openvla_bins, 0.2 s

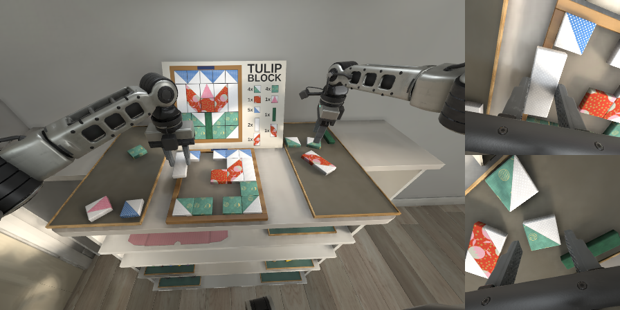R 310 -76 612, 0 74 68, 33 -64 70, 60. L -156 18 494, 0 75 67, 99 -9 9, 36. Base. Head -11 42. Camera 410, 0 -74 -67

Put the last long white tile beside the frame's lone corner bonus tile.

128 128 128 128 128 128 140 140 134 135 129 138 138 54 128 128 128 128 128
